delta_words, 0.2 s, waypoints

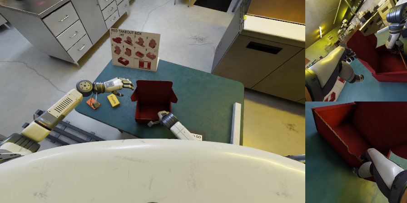R 61 795 256, 3 98 -18, -20 19 96, 0, tips 15 39 124, 19 53 125, 5 50 123, -12 45 119, -27 51 109. L -156 592 383, 43 88 22, -82 48 -31, 63, tips 15 -8 124, 21 -86 125, 4 -86 125, -13 -86 122, -27 -88 109. Base. Head 0 62. Camera 1563, 0 88 47, 100 0 0

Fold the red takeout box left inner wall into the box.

R right 2 down 5 near 3 tipaway 0t500525488i500486494m500497499r501497499l500500500 L right 32 up 73 away 49 tipnear 1 cw 10 tipright 4 close 1t500499500i500500500m500500500r500500500 B500500500
